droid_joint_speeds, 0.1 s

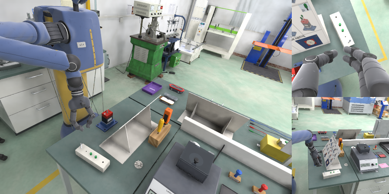R joints 119 64 -128 130 -71 -22 -98, 659 -427 147, 39 -14 -91, -35 -94 0, 15, tips 0 -19 176, 15 18 178, -15 18 178. Torso joints 702. Base. Camera 1223 -786 826, -40 72 -57, 81 57 15

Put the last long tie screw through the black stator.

[-0.07, 0.28, 0.02, -0.05, 0.13, -0.29, 0.34, 0.91, 0.000, 0.000, 0.000, 0.000, 0.000, 0.000, 0.000, 0.000, 0.000, -0.001, 0.000, 0.000, 0.00]
